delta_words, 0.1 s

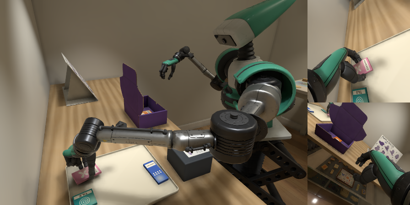R 85 330 1188, -23 96 -17, -82 -28 -49, 33, tips 15 23 124, 24 71 126, 6 71 125, -9 40 66, -22 39 60. L -216 442 471, -2 100 0, 67 1 -74, 45, tips 15 -14 124, 23 -73 126, 7 -74 125, -10 -41 58, -21 -41 52. Base. Camera 475, 0 39 92, 100 -1 0

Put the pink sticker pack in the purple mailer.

R right 0 close 1t500500500i500500500r500500500l500500500 L right 10 up 27 away 9 cw 1 close 15t500486499i499507499m500507498r499499499l500499499 B500500500
